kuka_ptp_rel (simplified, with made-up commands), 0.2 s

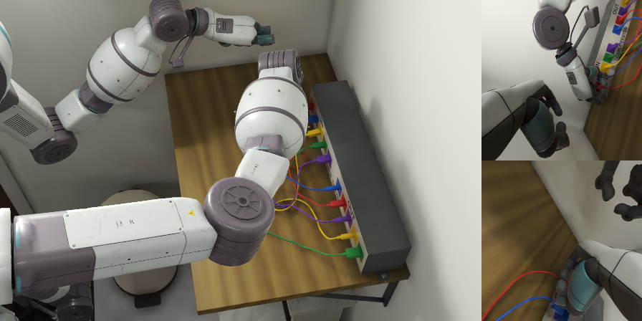R joints 89 -3 -94 67 61 -49 -22, 740 322 48, 44 -17 -88, 1 98 -19, 0, tips 28 43 133, 28 69 136, 9 54 86. L joints 19 17 20 125 24 -64 -43, 652 445 179, 55 42 -72, -81 45 -36, 5, tips 24 -40 133, 27 -77 135, 9 -54 93. Torso joints 533. Base. Camera 418 -640 1205, 10 58 -81, 98 -18 -1

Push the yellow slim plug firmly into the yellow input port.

R: PTP_REL {A1 0.21, A2 2.47, A3 0.18, A4 4.87, A5 -3.22, A6 -0.14, A7 4.54}
R: GRIP(7.7)
R: SET_thumb({thumb_x -2.0, thumb_y -7.5, thumb_z 0.0})
R: SET_index({index_x -2.0, index_y 9.8, index_z 0.0})
R: SET_middle({middle_x 0.0, middle_y 0.0, middle_z 2.9})
L: PTP_REL {A1 0.05, A2 -0.05, A3 -0.10, A4 0.08, A5 -0.16, A6 -0.07, A7 0.04}
SET_base({forward -0.4, left -0.1, turn_left 0.03})
